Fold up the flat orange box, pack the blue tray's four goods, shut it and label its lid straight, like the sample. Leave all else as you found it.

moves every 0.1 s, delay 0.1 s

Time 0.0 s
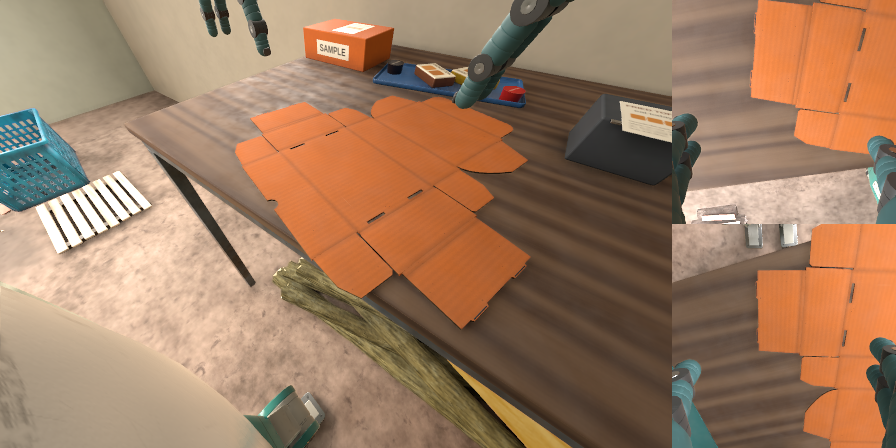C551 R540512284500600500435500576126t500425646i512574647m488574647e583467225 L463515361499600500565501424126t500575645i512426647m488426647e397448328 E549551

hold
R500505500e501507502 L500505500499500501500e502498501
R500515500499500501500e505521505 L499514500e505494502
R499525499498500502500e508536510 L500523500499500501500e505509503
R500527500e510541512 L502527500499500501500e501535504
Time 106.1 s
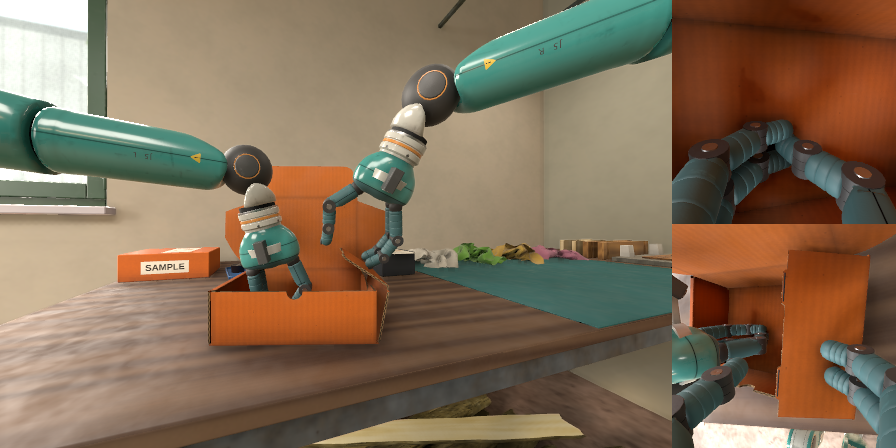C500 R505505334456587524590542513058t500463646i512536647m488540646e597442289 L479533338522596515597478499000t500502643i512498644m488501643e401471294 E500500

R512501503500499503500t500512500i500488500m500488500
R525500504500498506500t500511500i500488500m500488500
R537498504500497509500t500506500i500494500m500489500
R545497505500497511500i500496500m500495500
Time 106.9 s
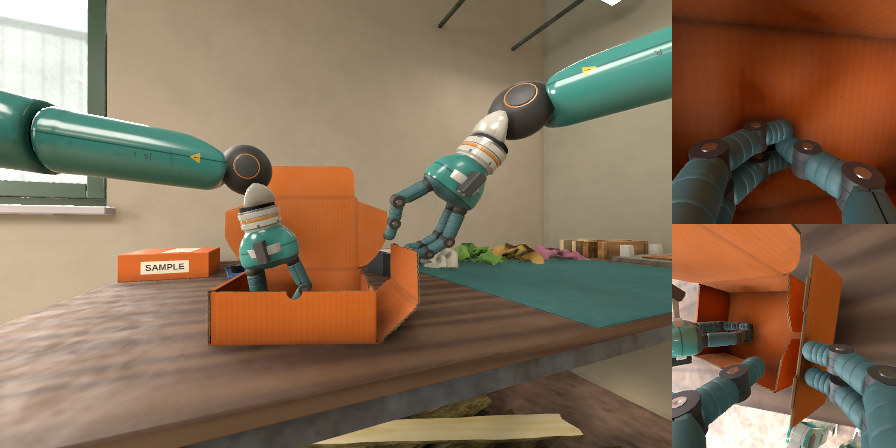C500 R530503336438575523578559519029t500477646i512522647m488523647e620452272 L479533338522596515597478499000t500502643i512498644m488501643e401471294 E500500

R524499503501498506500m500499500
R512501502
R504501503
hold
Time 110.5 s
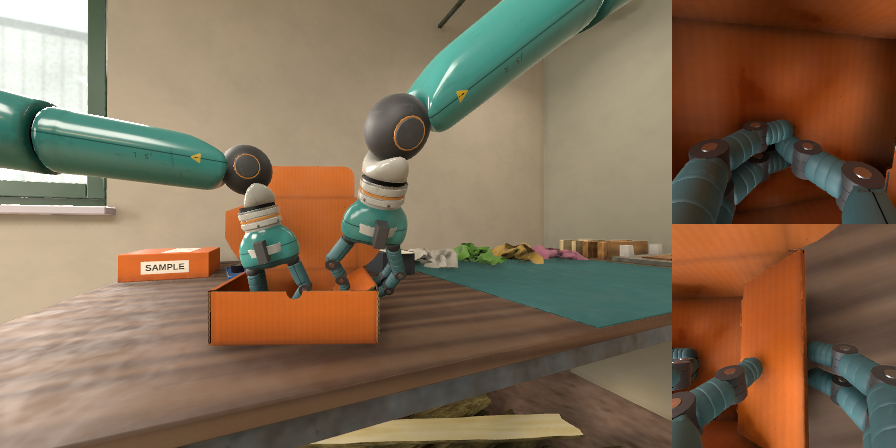C500 R510522337490588547600508506032t500475644i512524646m488525646e576428291 L479533338522596515597478499000t500502642i512498644m488501643e401471294 E500500

R501512500501502496500t500503500i500493499m500494499
R501511501501501499500t500504500m500494499
R502512501501500501500t500505499i500493498m500494499
R503511501502498503500t500505499i500492498m500493499
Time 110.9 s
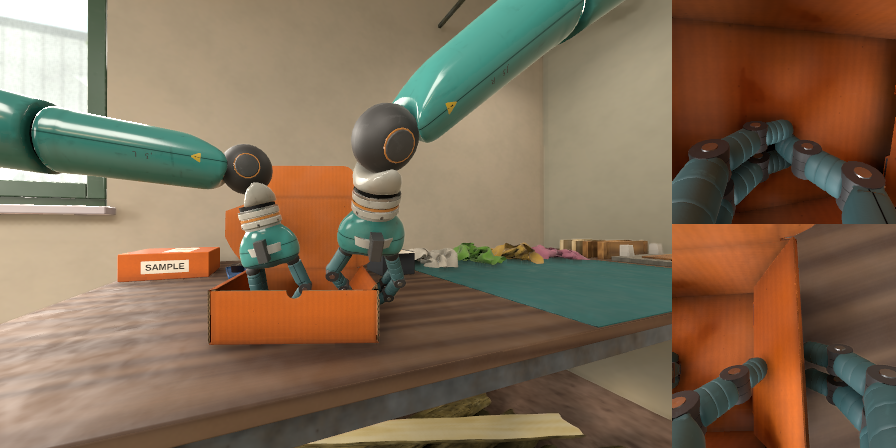C500 R511525336496587550600503503024t500479644i512520646m488521645e572430293 L479532338522596515597478499000t500502642i512498644m488501643e401471295 E500500

R503510501502497504500t500505499m500493499
R503509501501497504500i500493499m500494499
R504509501501497505500t500505499
R504510501501496506500
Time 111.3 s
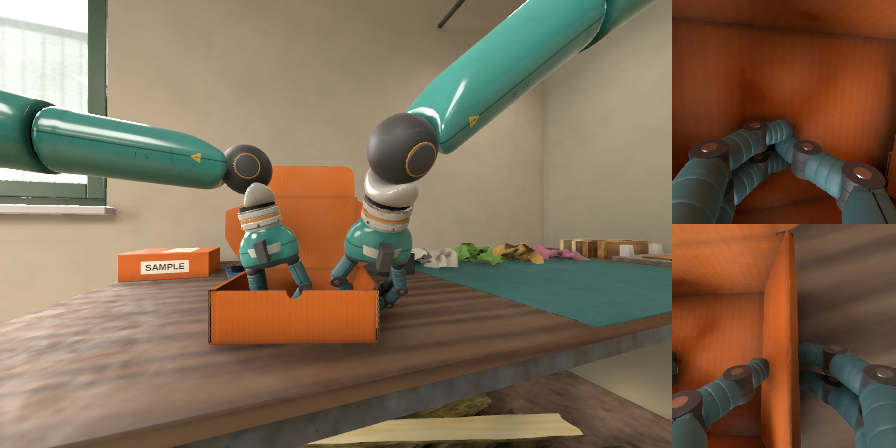C500 R512527337490584553599508506019t500481644i512517645m488517645e576432294 L479532338522596515597478499000t500502642i512498644m488501643e401471295 E500500

R504509500501496506500i500496500
R505507498500496505500
R504507498500497504500
Rt500507498i500498499m500498500
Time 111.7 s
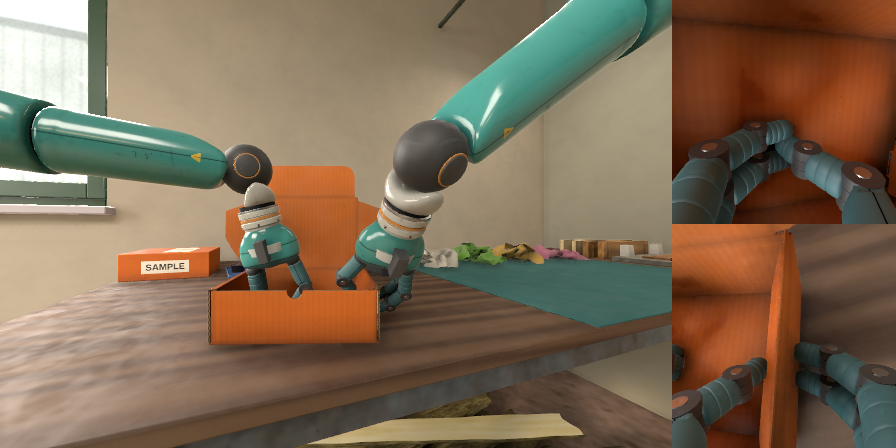C500 R513527336480581555598516512018t500480644i512515645m488515645e583435293 L480532338522596515597477499000t500502642i512498644m488501643e401471295 E500500

Rm500499500
hold
Ri500498500
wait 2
Rt500509497i500496499m500497499 L499508499
R502506499t500514495i500493498m500494498 L499500499t500485492i500510495m500510496
R502504498498500499500i500493497m500493498e496497500 L499497499t500486492i500509495m500509496
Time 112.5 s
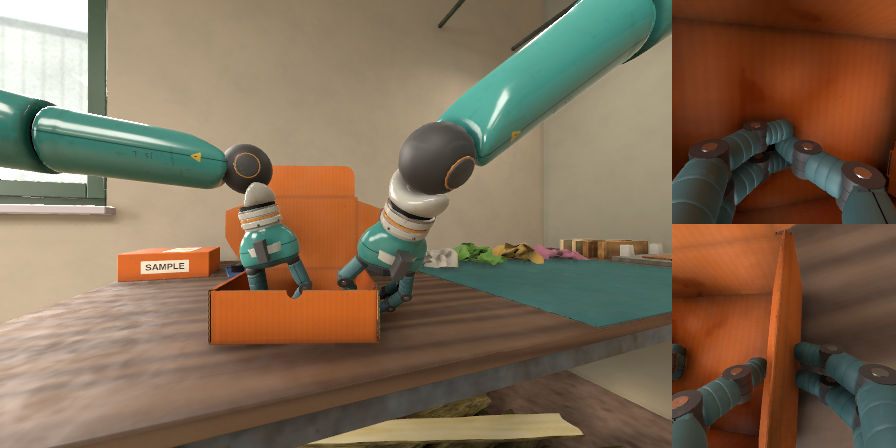C500 R513527336478580556598517513018t500480644i512515645m488515645e585436292 L479532338522596515598478499000t500502643i512499644m488501643e401471294 E500500

R502503498498501498500t500515494i500492497m500492498 L499495500t500486493i500508496
R502503498499501498500 L499489501501501498500t500487493
R502502498499501498500t500515494i500491497 L499482501501501495500m500509496
L499469502502502492500
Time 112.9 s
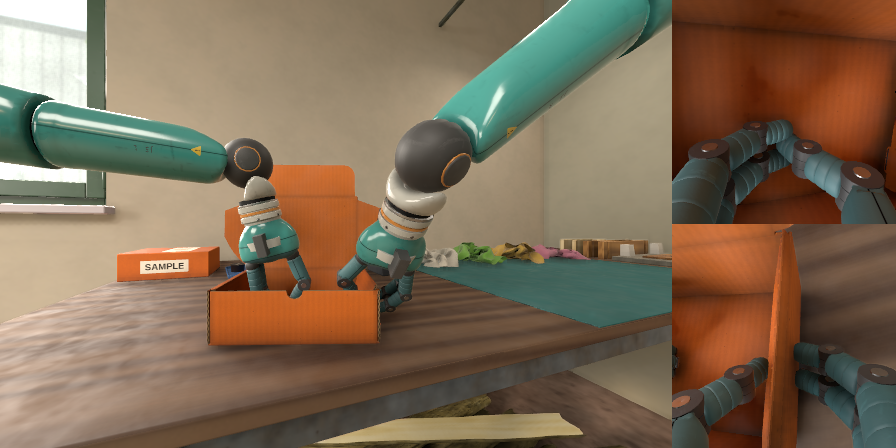C500 R513527336480581555598516512015t500482644i512514645m488514645e583434292 L479531337521597514598479499000t500503644i512498644m488500644e401469294 E500500

L501460503503503489500
L506465504505506488500
L513474505507508488500t500489494i500506497m500508496
L520484505509509488500t500496498i500501500m500502499
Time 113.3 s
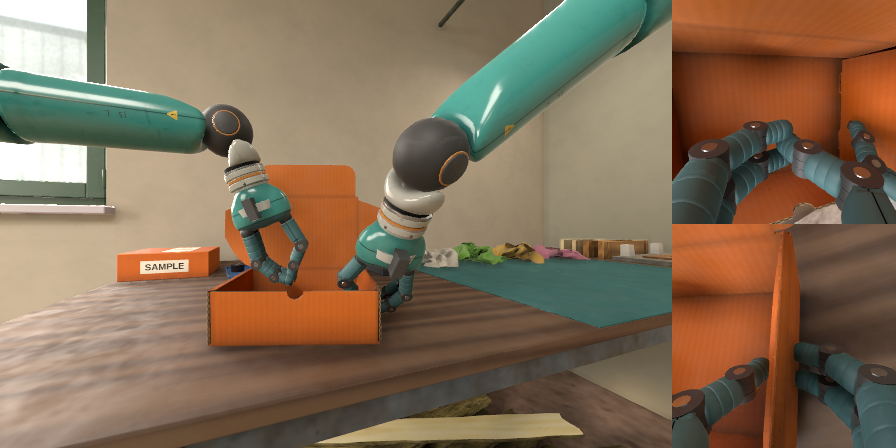C500 R513527335482582555598515511015t500482644i512514645m488514645e582434292 L480515339537591518593464492000t500503644i512498644m488500645e395466290 E500500

L524491506510511488500t500502500i500497501m500498501
L526494506511511489500i500497501m500498501
L526494507511511489500
L526494506511511489500e504511503
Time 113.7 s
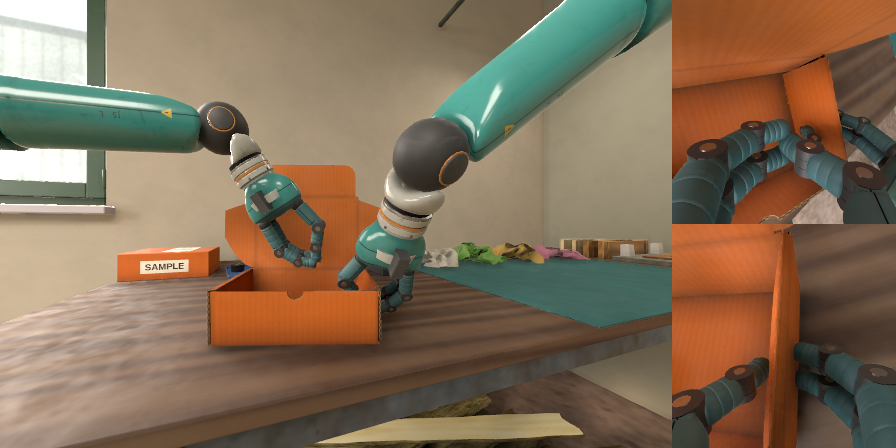C500 R513527335482582555598515511015t500482644i512514645m488514645e582434292 L490509342555580523583451473000t500505644i512496645m488498645e395470290 E500500

L527494507511511488500e505512503
L529496506510509490500
L531500506508508492500
L530505504505505495500i500501500m500498501
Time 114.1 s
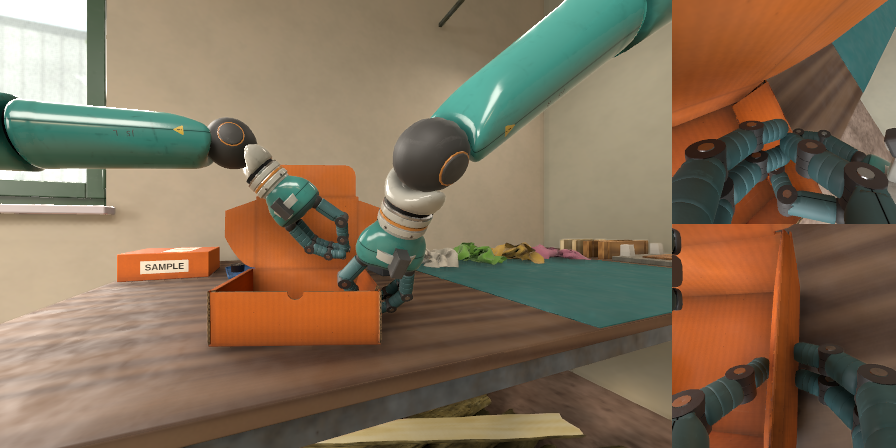C500 R513528335482582555598515511015t500482644i512514645m488514645e582434292 L503506345570567525569446452000t500506644i512495646m488498645e398475292 E500500

L526507503t500500499
L516505501
hold
Lt500500501
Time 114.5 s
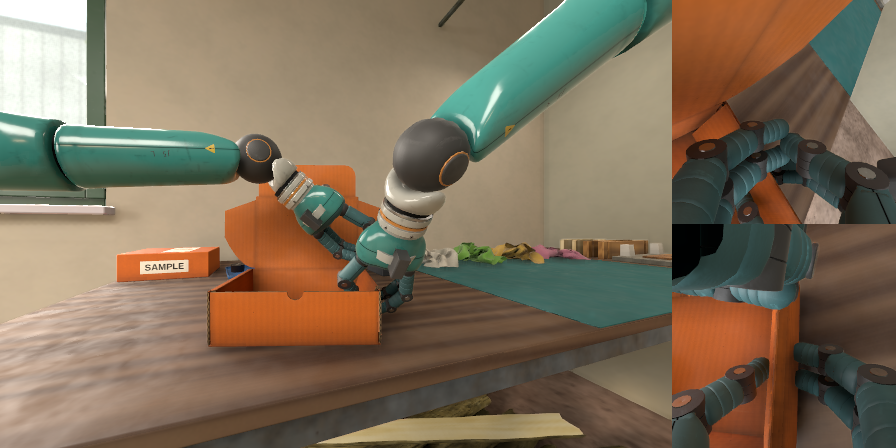C500 R513528335482582555598515511015t500482644i512514645m488514645e582434292 L513508346574562524564445446000t500506644i512496646m488498646e405479296 E500500

Lt500500501m500499500
Lt500499500
hold
L500502499
L501506498
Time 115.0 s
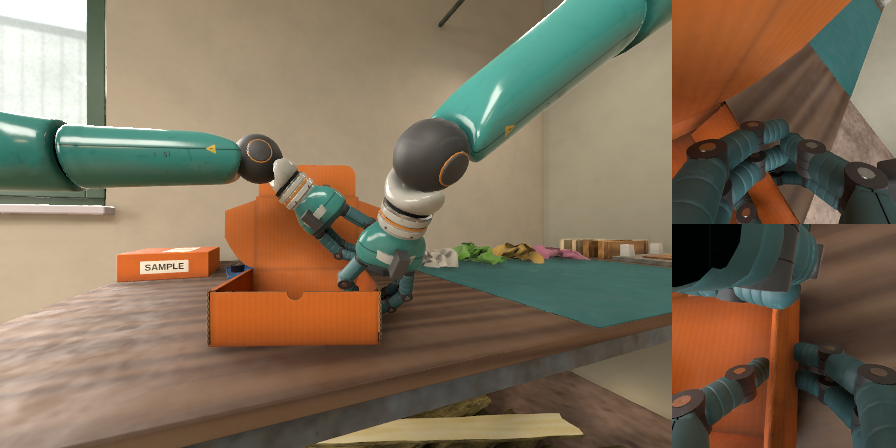C500 R513528335482582555598515511014t500482644i512514645m488514645e582434292 L513508346574562525564445446000t500506644i512496646m488497646e405479296 E500500

L501508499
L500509500
L498510501
L497511501
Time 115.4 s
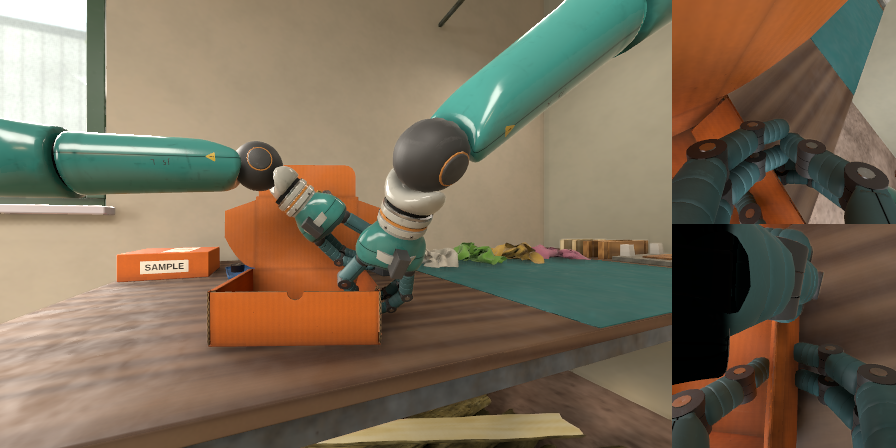C500 R513528335482582555598515511014t500482644i512514645m488514645e582434292 L513512345574562525564445447000t500506644i512496646m488497646e405480295 E500500

L497511502
L497514501m500498501
L497516501
Rm500491497 L497518500
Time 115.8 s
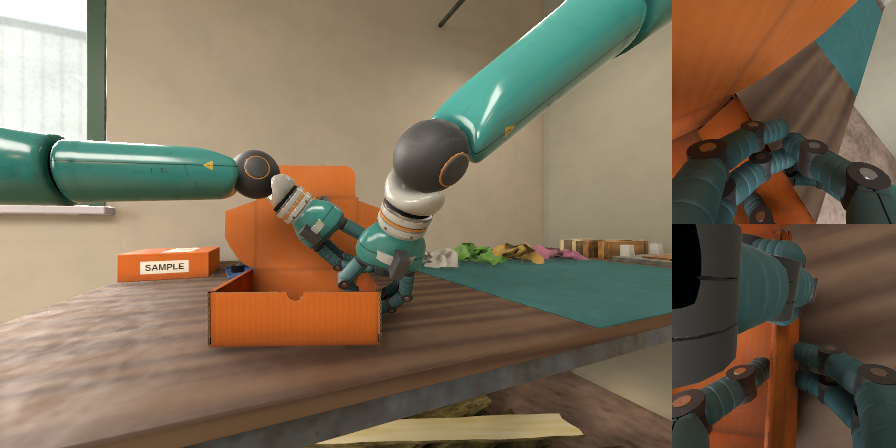C500 R513528335482582555598515511014t500483644i512514645m488514645e582434292 L513514347575561525563445446000t500508645i512496646m488503643e405482295 E500500

L497517499m500492504
Lt500497499
L498516498t500497499m500490505
Lt500497499m500489505
Lt500497499
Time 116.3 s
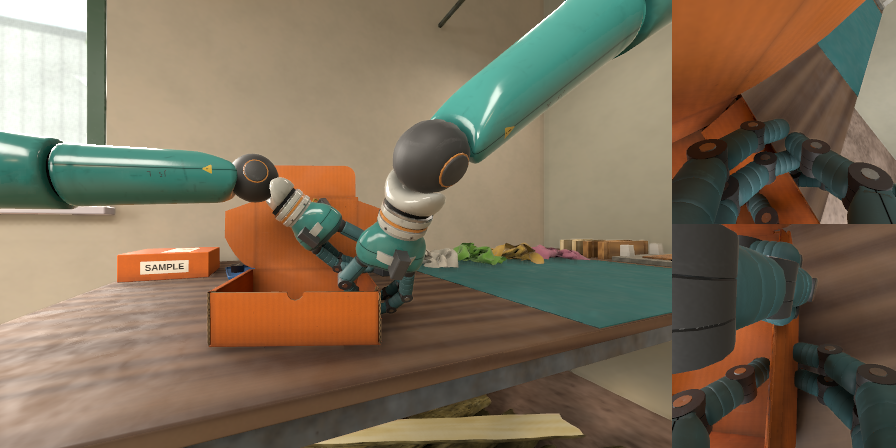C500 R513528335482582555598515511014t500483644i512513645m488514645e582434292 L512514347575561526563445446000t500509645i512496646m488506641e404483295 E500500

R500503500500500499500 L498517498m500488505
R501504499 L497519498t500498499
R501505498499501499500 L496521498
R500507498499501498500 L496523498
R500509498499501498500 L496524498m500486507
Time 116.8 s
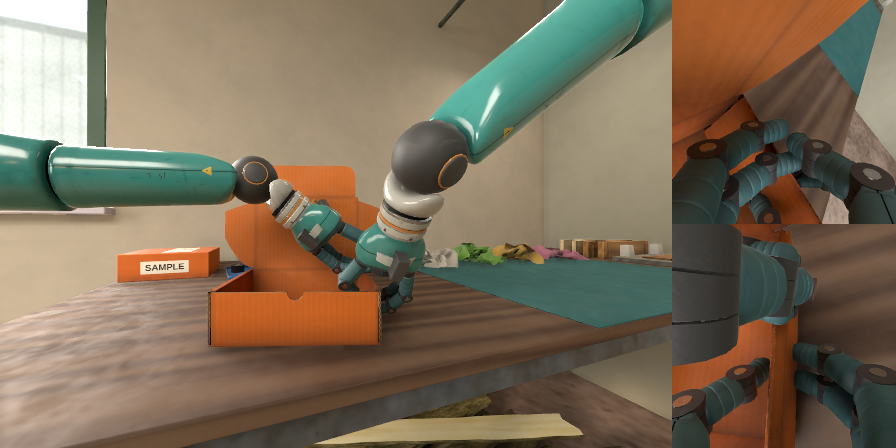C500 R513528335483582555599513510013t500483644i512513645m488513645e581434293 L512515347575560526563444446000t500511645i512496646m488508639e404484295 E500500

R500510498499501498500 L497525497t500497499m500484508
R500512498498501498500 L497526497498500503500t500497499m500483508
R500513498498501498500i500491497m500492497 L497526497498500503500t500497499
R500513498498501498500 Lt500497499m500482509
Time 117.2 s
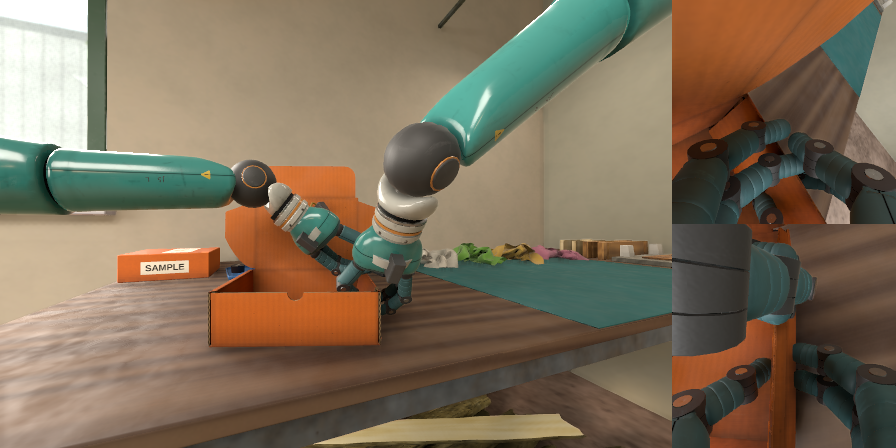C500 R513529336487581557599510508011t500484643i512513644m488513644e579435294 L511516348576560526563444446000t500512645i512497645m488511637e404484294 E500500

L498525496m500481510
Lt500497499
Lt500498499
Lm500480510
R501511498t500516494i500488496m500488496
